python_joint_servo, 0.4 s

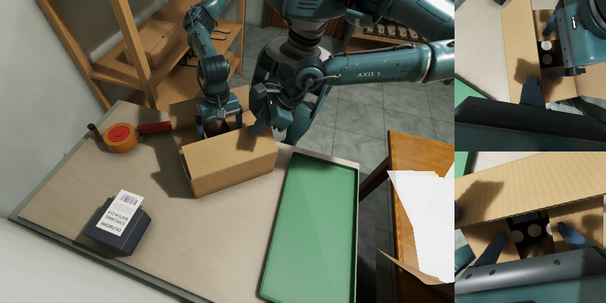R joints 65 -1 -68 65 58 -90 -6, 515 70 145, 7 12 -99, 90 -43 1, 108. L joints 95 57 -108 115 76 -47 19, 478 168 200, 36 -35 -87, -70 -72 0, 0. Torso joints 469. Base. Camera 833 404 682, -42 -41 -81, -69 73 -1
right.servo_j([1.132, -0.026, -1.183, 1.129, 1.010, -1.569, -0.100])
right.gripper.move(0.108)
left.servo_j([1.654, 0.992, -1.890, 2.014, 1.335, -0.822, 0.333])
left.gripper.move(0.000)
torso.move(0.469)
base.move(0.000, 0.000, 0.000)

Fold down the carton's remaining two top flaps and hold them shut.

right.servo_j([1.221, 0.116, -1.070, 1.372, 1.165, -1.707, -0.176])
right.gripper.move(0.049)
left.servo_j([1.543, 0.934, -1.929, 1.984, 1.167, -0.740, 0.441])
torso.move(0.471)
